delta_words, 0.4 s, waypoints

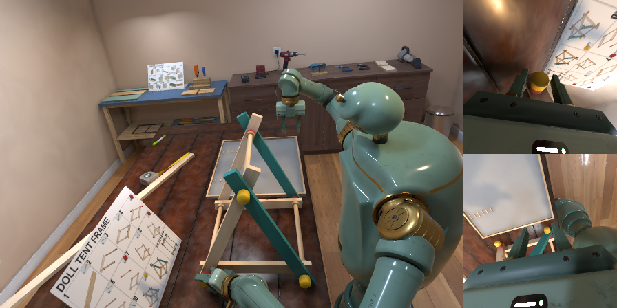R 183 549 1158, 0 100 0, 98 0 -18, 46. L -178 785 634, -70 45 55, -52 -85 4, 46. Base. Camera 825, -6 48 88, 99 12 0

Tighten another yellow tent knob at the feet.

R right 0 L right 19 up 12 near 16 tipaway 0 B500500500
